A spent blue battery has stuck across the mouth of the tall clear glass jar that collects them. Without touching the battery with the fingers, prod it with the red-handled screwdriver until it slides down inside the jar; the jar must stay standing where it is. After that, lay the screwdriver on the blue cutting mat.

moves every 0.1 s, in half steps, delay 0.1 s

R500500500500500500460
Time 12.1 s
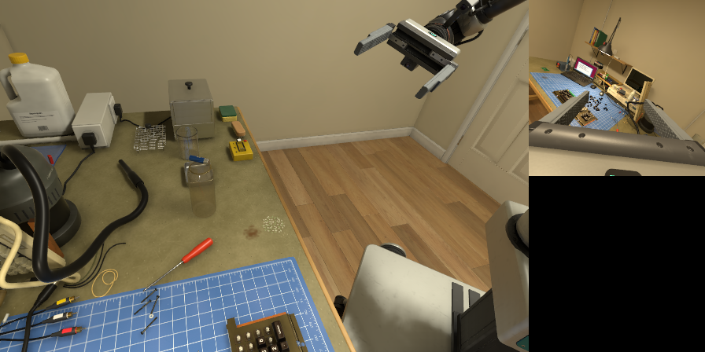C539 R560536377431512428428470563128e648474370

R486514496502500496460
R466536487505502493460
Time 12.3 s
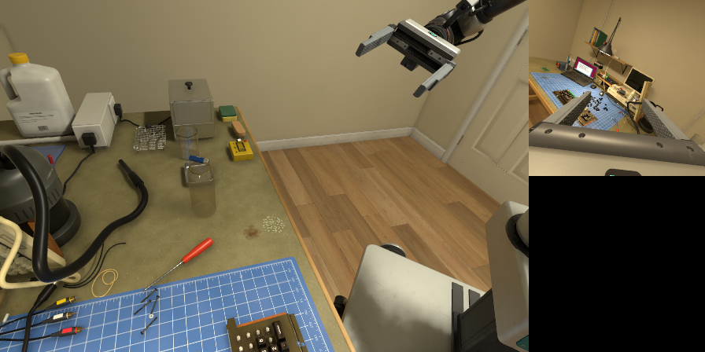C539 R559537377432513428428470563098e648474371

R440562477510502484460
R421582469515504477474
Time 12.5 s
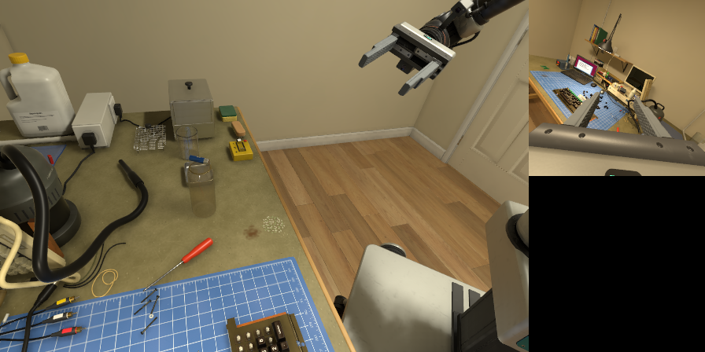C539 R555541375432517429428471563059e645474372

R415590469519506469500
R421588469523508465500
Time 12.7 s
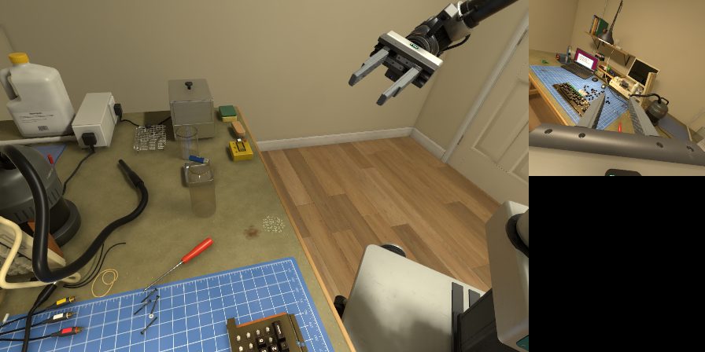C539 R547549372433526431426474562054e641474372

R434578476525508461500
R445566480527508460500
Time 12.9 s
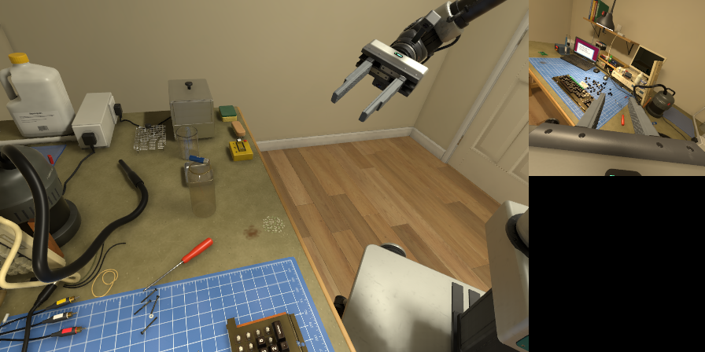C539 R540558370436541435424479562054e636472370

R450560484528508459500
R449560482528508459500
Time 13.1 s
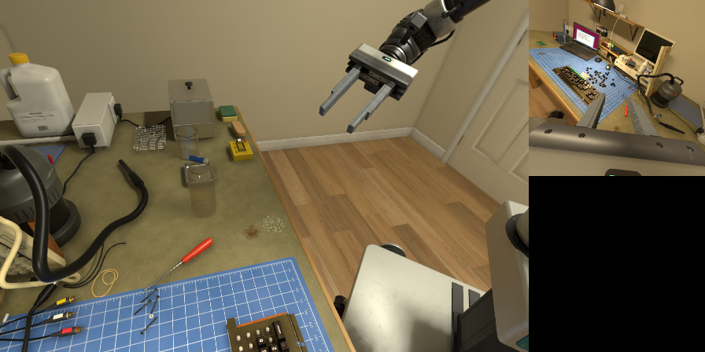C539 R536563368440553440423483562054e631469367

R440568480527508460500
R427578474526506463500
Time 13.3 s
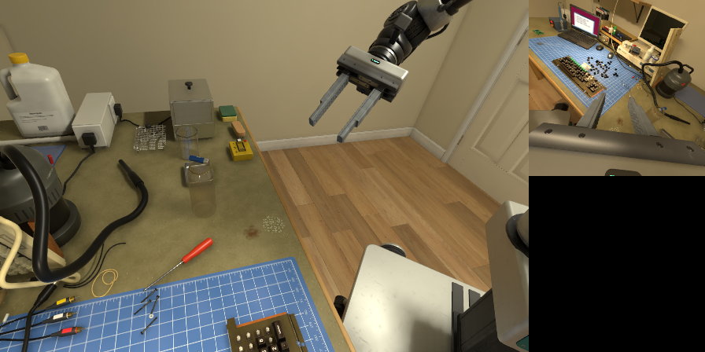C539 R531569366446564446423488563054e625468364

R415586469523506465500
R408590464522506469500
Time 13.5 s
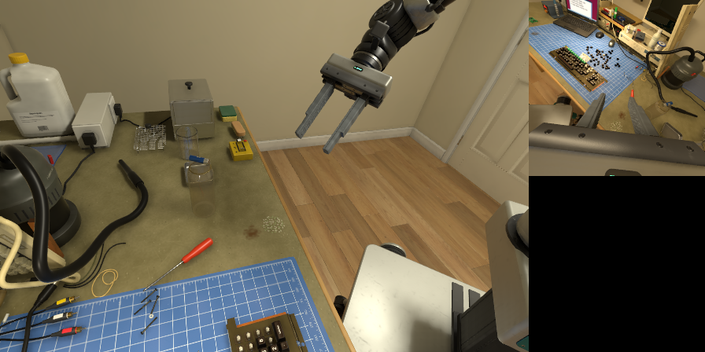C539 R523576363452573451423492563054e619468364

R404592465518506475500
R404594465516506479500
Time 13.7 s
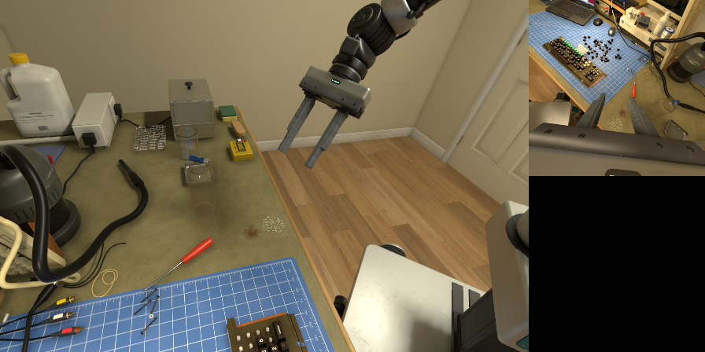C539 R515584360457579456423494564054e610471365

R404594465513504481500
R403594463513504484500
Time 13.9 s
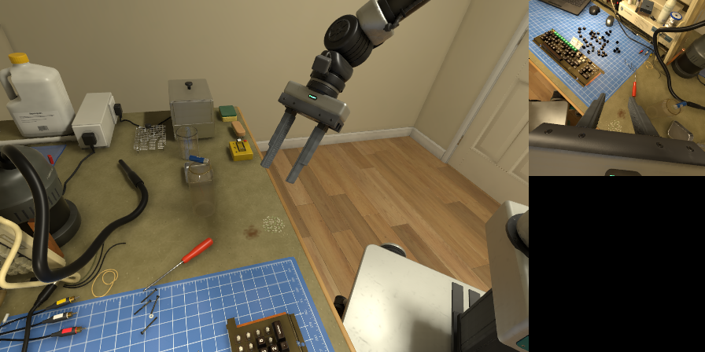C539 R507592357461583459423496564054e601475366

R403592463511504486500
R403594463510504487500
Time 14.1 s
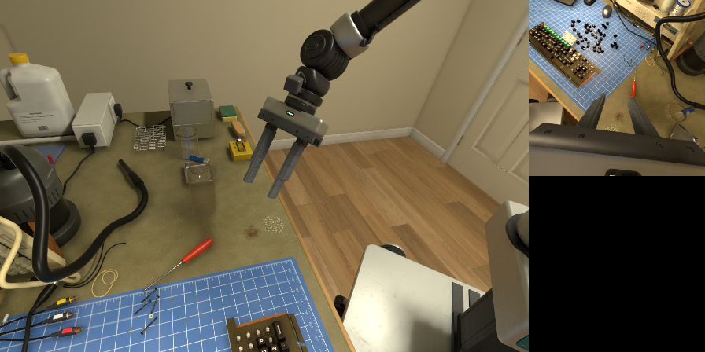C539 R501598355464585461424497565054e590480366

R404594465508502488500e388574486
R404596465507502489500
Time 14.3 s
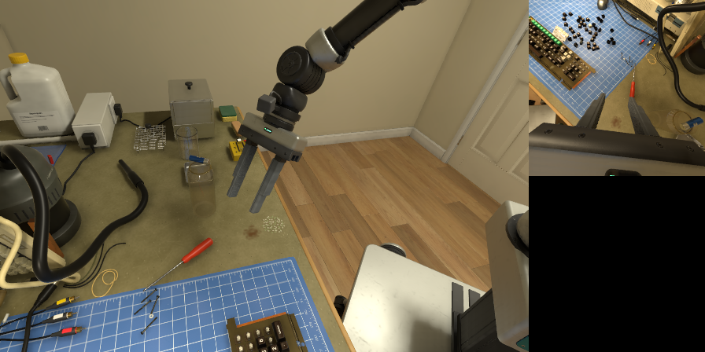C539 R490608351468588464424499565054e580486365

R409592468508502491500
R416588470506502492500
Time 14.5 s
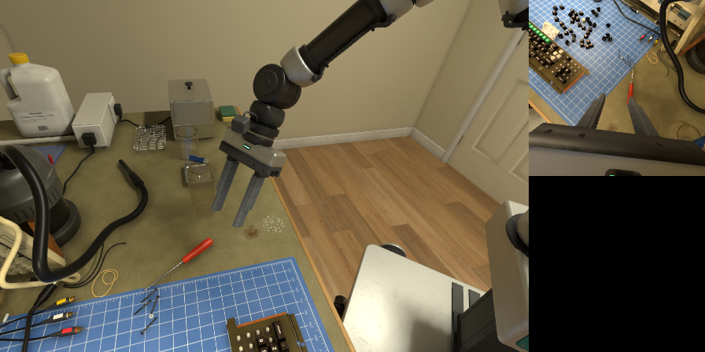C539 R484614349470589465424500565054e571493363

R431574476506502495500
R449558485505502496500
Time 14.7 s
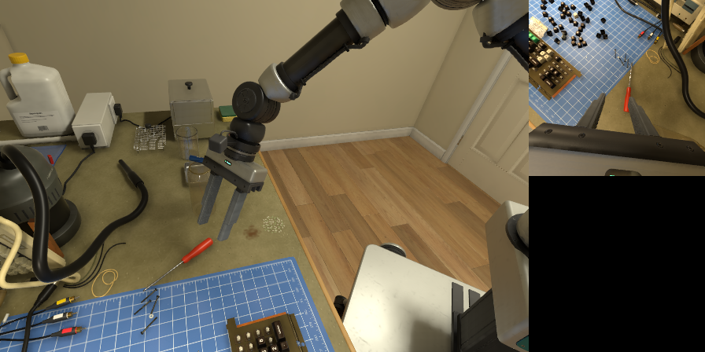C539 R478621347472590467425501566054e564500360

R470538491
R483522495
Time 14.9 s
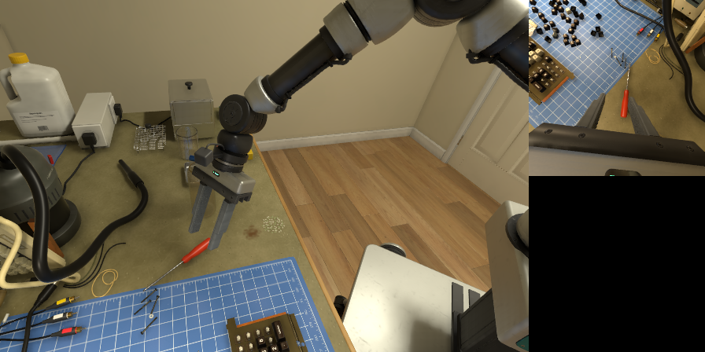C539 R474625346473591468425501566054e560504358

R492510499
hold
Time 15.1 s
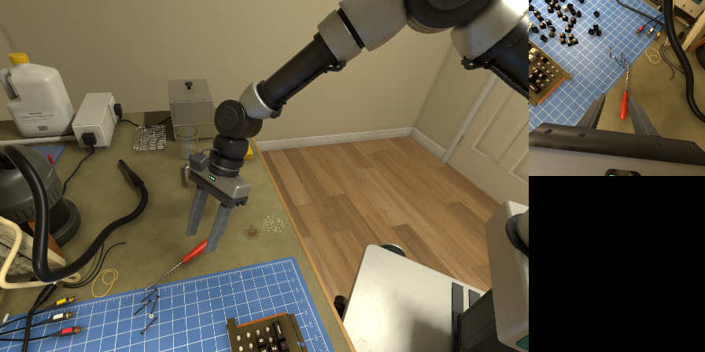C539 R474626345473591468425500566054e560505358

hold
R500500500
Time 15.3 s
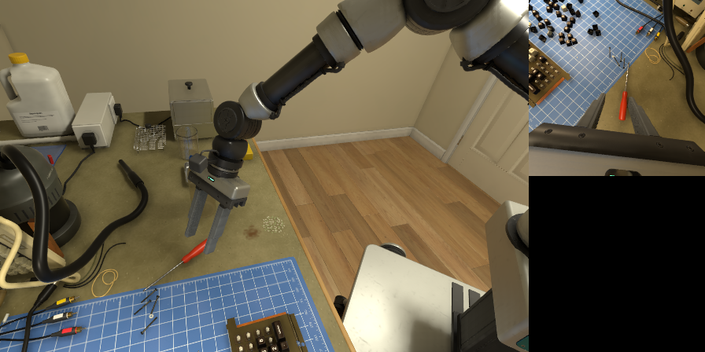C539 R473626345472591468425500566054e559505358

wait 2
R480522501
R461546503
R456570503
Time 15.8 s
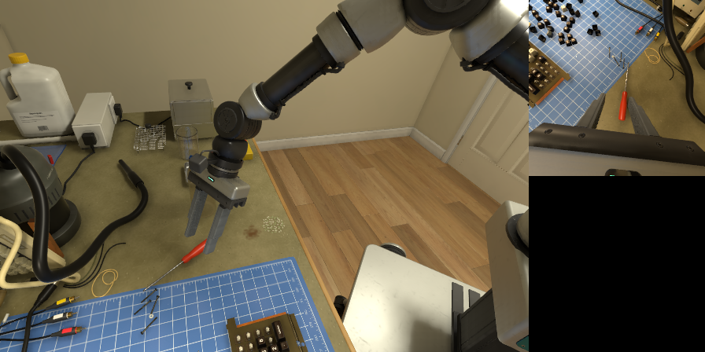C539 R472628346472591468425500566054e557509358

R463576502
R478566502
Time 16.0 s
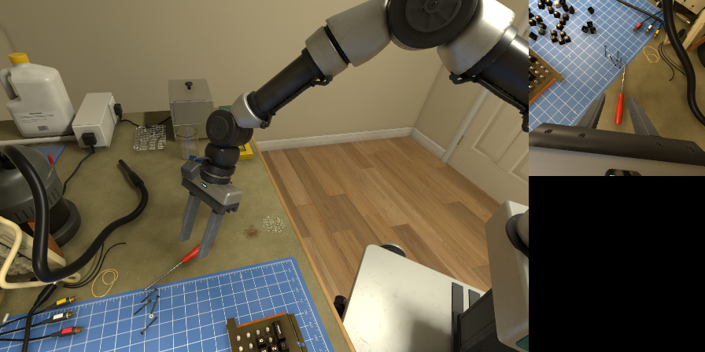C539 R468634346473591468425501566054e554516357

R488550502
R496528501
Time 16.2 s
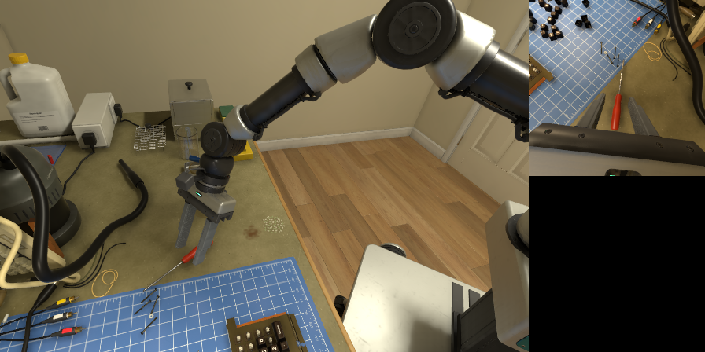C539 R466640346473591468425501566054e552520357

hold
hold
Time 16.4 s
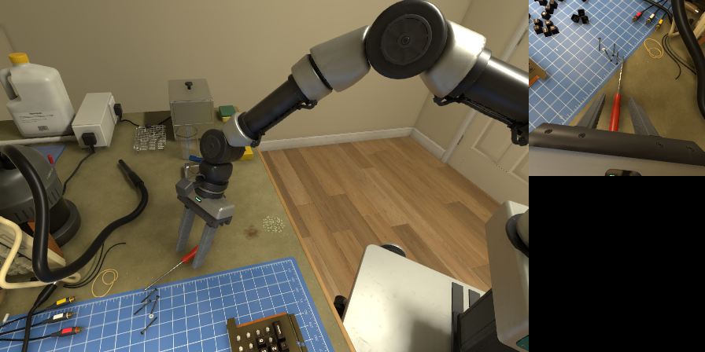C539 R466642346473591468425501566054e552521358

hold
R500500500500500500460
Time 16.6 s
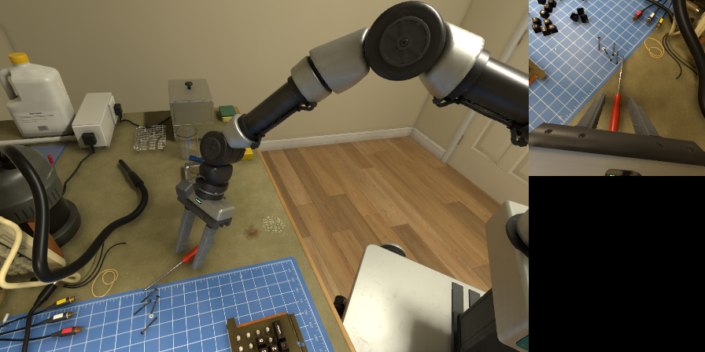C539 R466642346472591468425500566053e552521358

R500500500500500500460
R500500500500500500460
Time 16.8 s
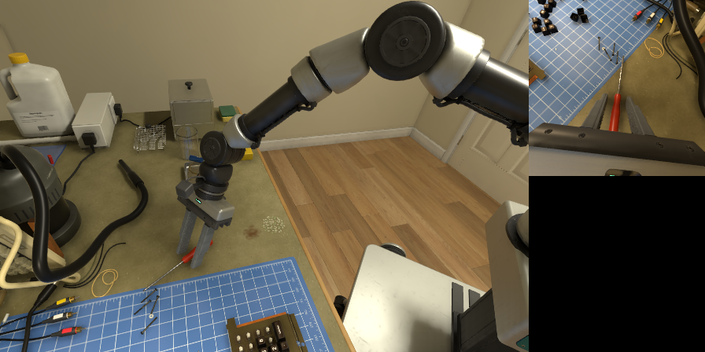C539 R466642346472591468425500566021e552521358

R500500500500500500478
R500498500500502500500
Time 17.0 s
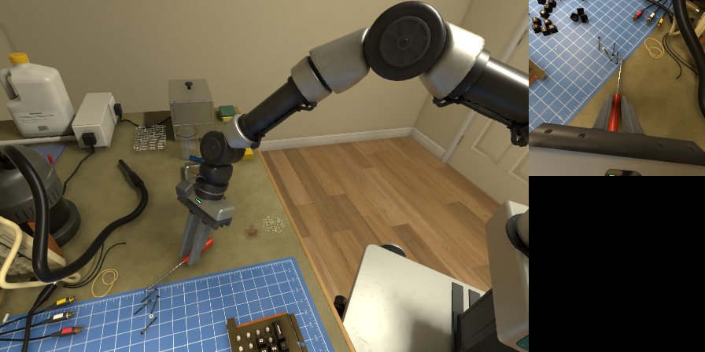C539 R466642346472591468425500566021e552521358

R501488502500510500500
R504474505500522500500
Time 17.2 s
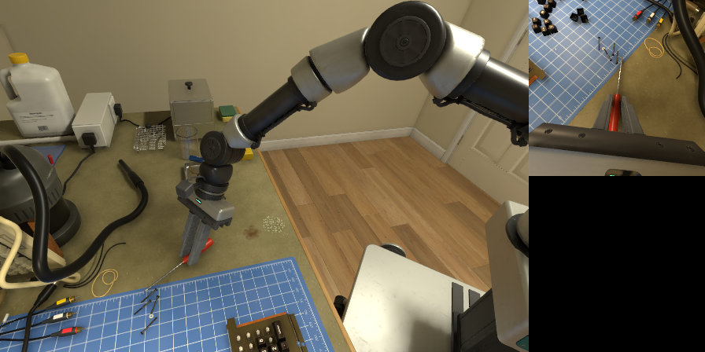C539 R466641346471591469427500569021e552521357

R514456507500534500500
R523444509502540499500
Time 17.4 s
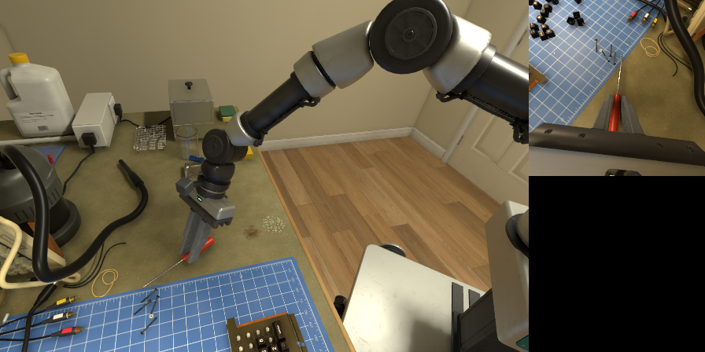C539 R466639347469591471432500574021e553516357

R535434515502544499500
R543430521502546499500
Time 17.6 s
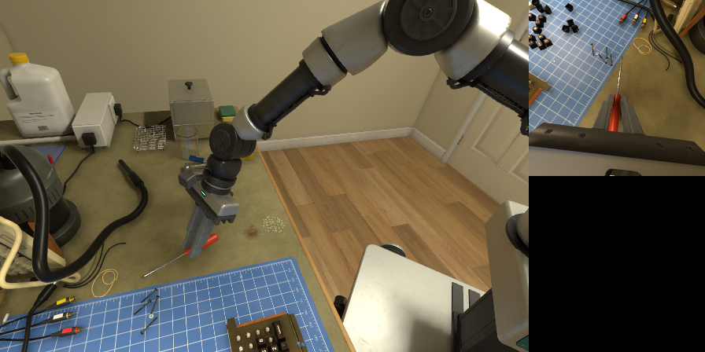C539 R470632348465591477445500584021e556508354

R554426531500546497500
R564422538500546497500
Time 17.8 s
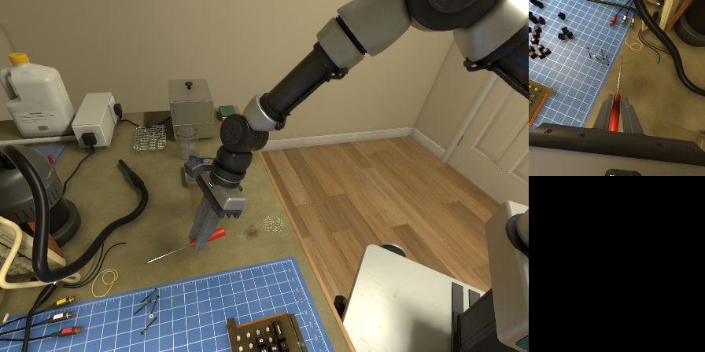C539 R473627350463591481454500589021e560499352

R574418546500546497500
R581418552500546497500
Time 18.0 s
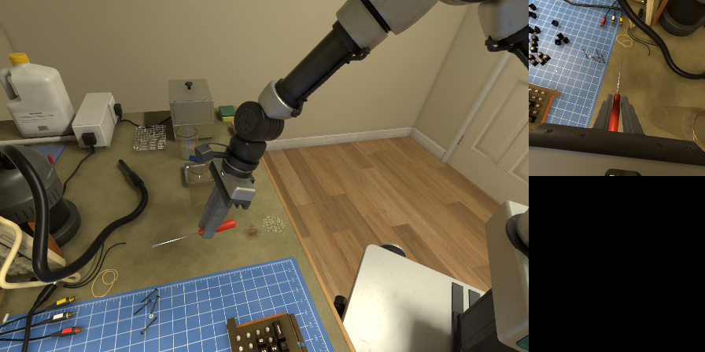C539 R479620353461591486467500594021e565491350

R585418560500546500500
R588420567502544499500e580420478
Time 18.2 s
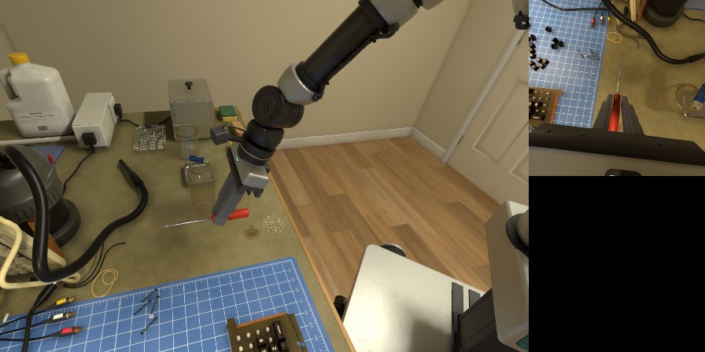C539 R486613358459591492480500598017e572483347

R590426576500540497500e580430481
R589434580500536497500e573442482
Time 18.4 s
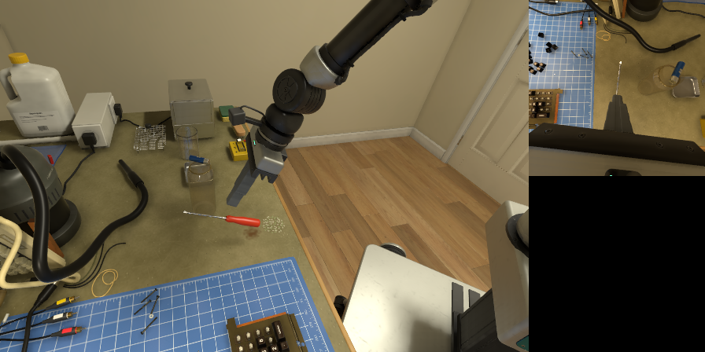C539 R496605366459591498496500600000e579477346

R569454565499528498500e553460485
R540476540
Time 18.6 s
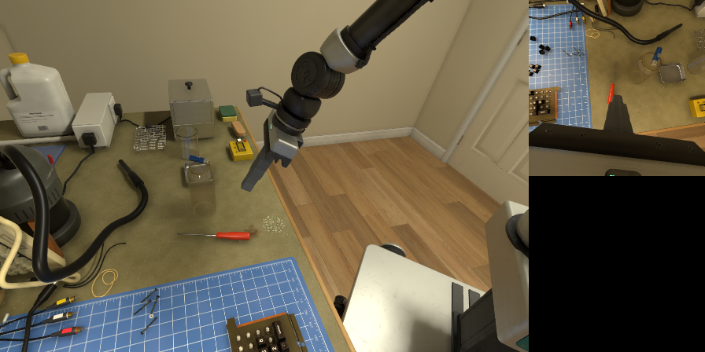C539 R502601372459591501504500600000e585472345

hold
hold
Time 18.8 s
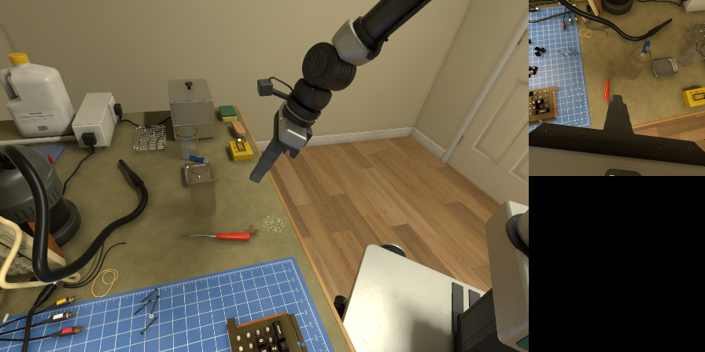C539 R503600373459591502505500600000e586472345

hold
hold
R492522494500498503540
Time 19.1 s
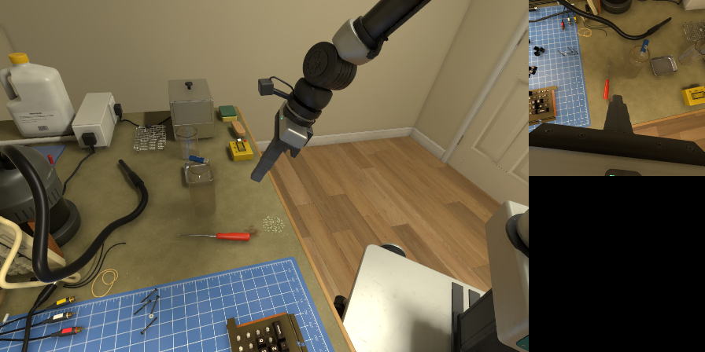C539 R503600373459591502505500600000e586472344

R483548485501498504540
R475578479499496506540
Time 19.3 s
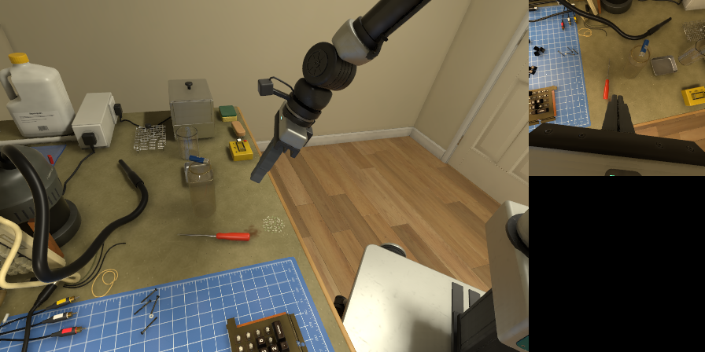C539 R502604372458591501504500600034e584473346

R469596471501496507520
R468606470501496507500
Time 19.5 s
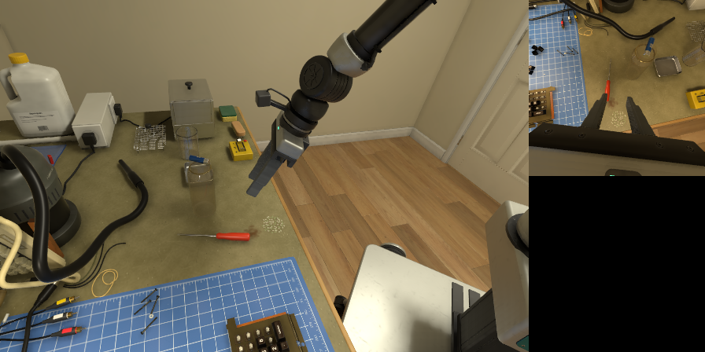C539 R499611370457590501503500600054e581478351

R468610470501496507500
R470610473501496507500
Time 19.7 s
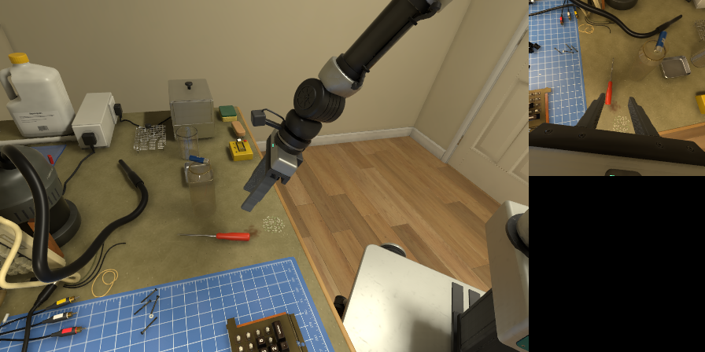C539 R497619368456590501502500600054e576484357

R474604477501496507500
R480590482
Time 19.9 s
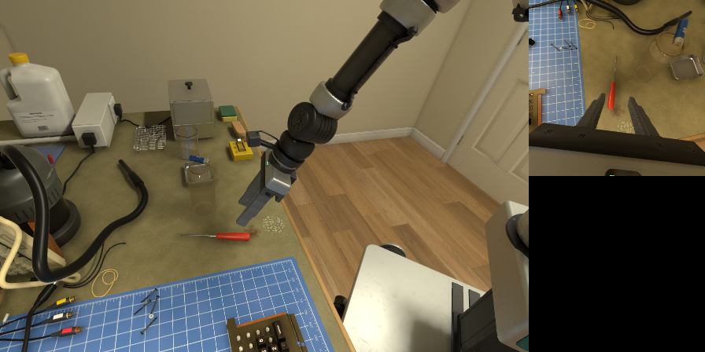C539 R494628366454589500501500600054e573492364

R486574486
R492554494
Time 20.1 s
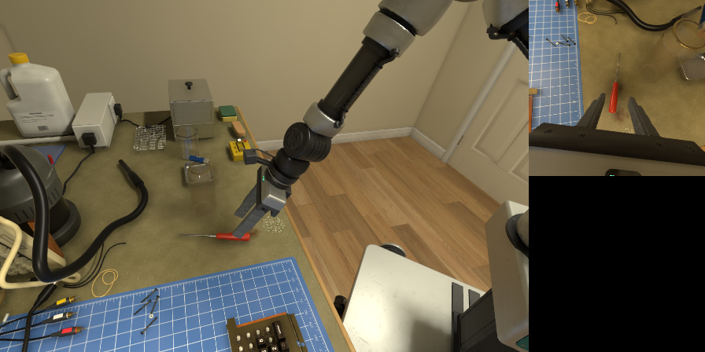C539 R493636364453588500500500600054e571499368

R496536495
R499520498
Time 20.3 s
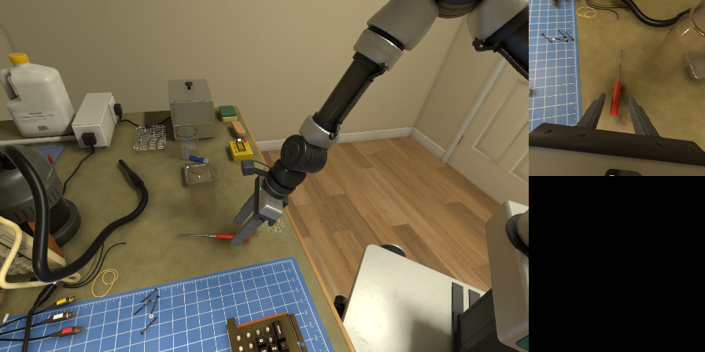C539 R492640364453588500500500600054e570502370

hold
hold
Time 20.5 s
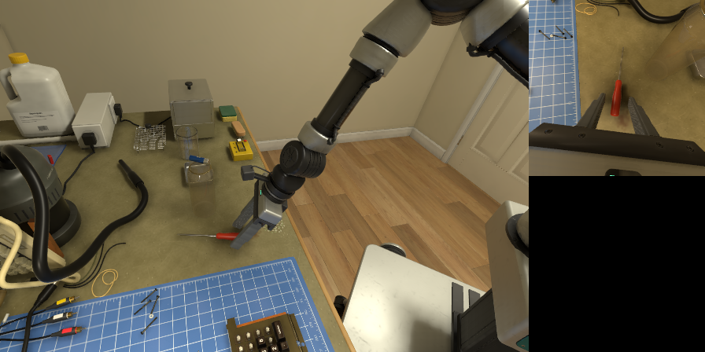C539 R492642363452588500500500600054e569503371

hold
R500500500498500501460
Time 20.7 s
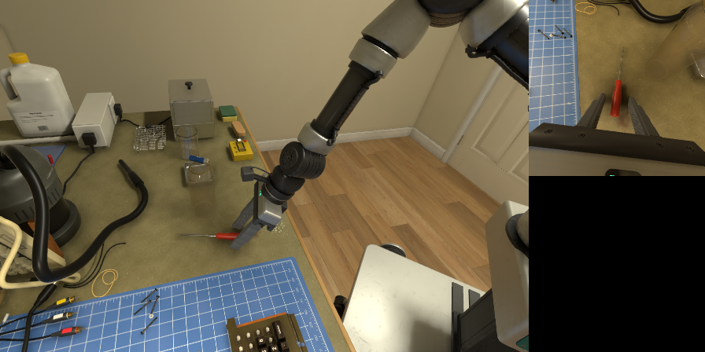C539 R492642363452588500500500600054e569503371

R500500500498500501460
R501500502500500500461
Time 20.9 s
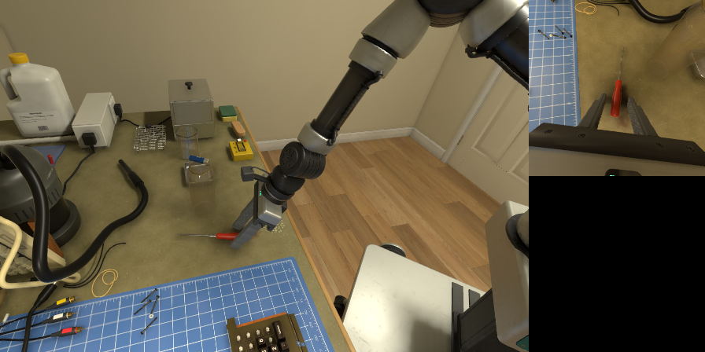C539 R492642363452588500500500600029e570504371

hold
R502496499
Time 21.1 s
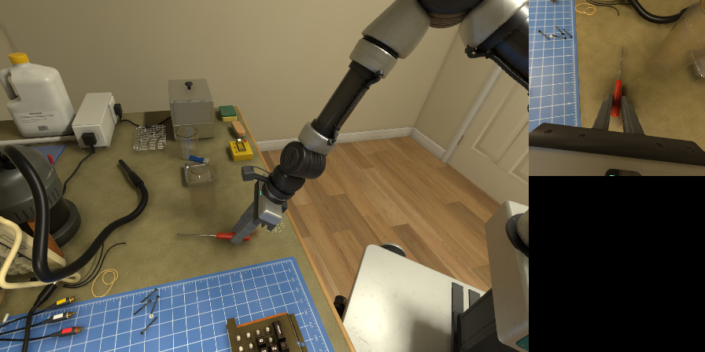C539 R492642364452588500500500600021e570503371

R509476498
R516448497500502500500
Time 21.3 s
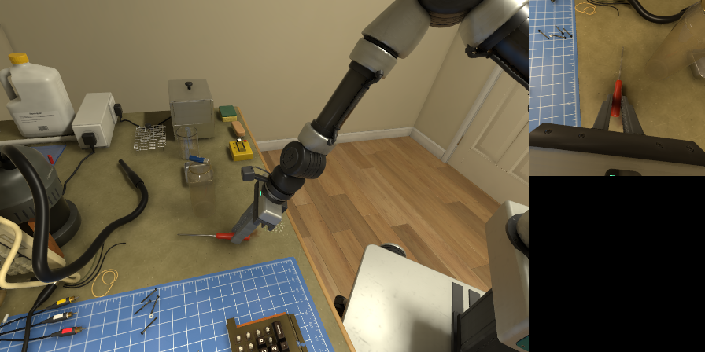C539 R492641363452588500500500600021e570502371

R532418497500504500500
R544400497499506498500
